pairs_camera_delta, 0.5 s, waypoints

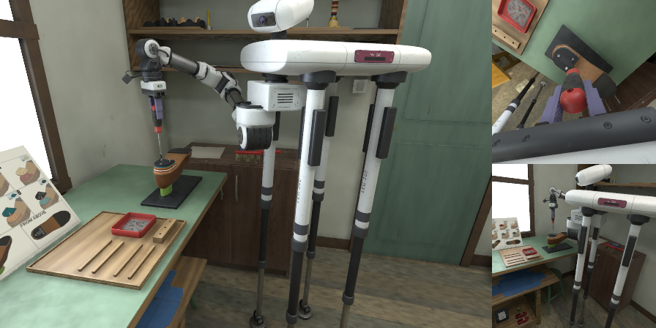R -328 -181 1011, 2 93 37, -65 -27 71, 31. Base. Camera 521, 2 -94 -35

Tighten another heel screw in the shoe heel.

position x=-1 y=+0 z=-2 rotation rx=+0.8 ry=-66.3 rz=-25.0 grip=-9 | base forward=+0 left=+0 turn_left=+0.0
